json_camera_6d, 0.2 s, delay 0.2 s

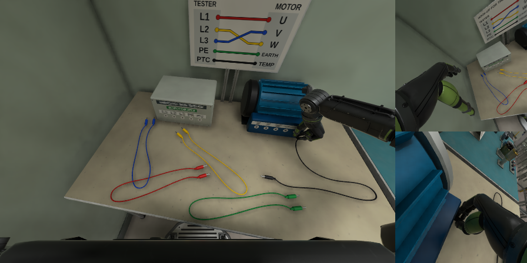R 464 17 657, -17 53 83, 96 27 3, 7, tips 14 34 124, 24 56 125, 4 57 125, -10 43 56, -22 41 51. L -274 -207 110, 0 62 78, 0 78 -62, 96, tips 15 12 123, 21 -106 124, 4 -106 125, -13 -107 122, -28 -104 102. Base. Head 0 52. Camera 585, 0 -62 -78
{"right": {"position": [0.464, 0.017, 0.657], "rotation": [0.208, -0.808, 0.551, 0.963, 0.267, 0.028], "gripper": 0.007, "thumb": [0.014, 0.034, 0.124], "index": [0.024, 0.056, 0.125], "middle": [0.004, 0.057, 0.125], "ring": [-0.010, 0.043, 0.056], "little": [-0.022, 0.041, 0.051]}, "left": {"position": [-0.274, -0.207, 0.110], "rotation": [1.000, -0.002, -0.001, 0.001, 0.785, -0.620], "gripper": 0.096, "thumb": [0.015, 0.012, 0.123], "index": [0.021, -0.106, 0.124], "middle": [0.004, -0.106, 0.125], "ring": [-0.013, -0.107, 0.122], "little": [-0.028, -0.104, 0.102]}, "base": [0.000, 0.000, 0.000], "head": [0.001, 0.901]}

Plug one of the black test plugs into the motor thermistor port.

{"right": {"position": [0.465, 0.006, 0.664], "rotation": [0.224, -0.824, 0.520, 0.961, 0.274, 0.020], "gripper": 0.000, "thumb": [0.021, 0.067, 0.109], "index": [0.020, 0.039, 0.118], "middle": [0.005, 0.042, 0.117], "ring": [-0.010, 0.042, 0.056], "little": [-0.021, 0.041, 0.051]}, "left": {"position": [-0.274, -0.207, 0.109], "rotation": [1.000, -0.002, -0.001, 0.001, 0.785, -0.620], "gripper": 0.096, "thumb": [0.015, 0.012, 0.123], "index": [0.021, -0.106, 0.124], "middle": [0.004, -0.106, 0.125], "ring": [-0.013, -0.107, 0.122], "little": [-0.028, -0.104, 0.102]}, "base": [0.000, 0.000, -0.001], "head": [0.001, 0.901]}
